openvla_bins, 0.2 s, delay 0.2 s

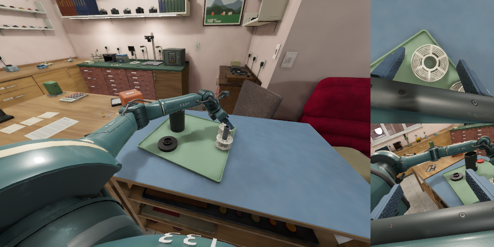R 235 72 120, -79 -30 54, 62 -39 68, 110. L 221 -9 661, 64 51 57, 24 57 -78, 91. Base. Camera 1321, 0 -81 -58

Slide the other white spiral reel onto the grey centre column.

128 128 128 128 128 128 255 131 136 136 128 128 128 210 128 128 128
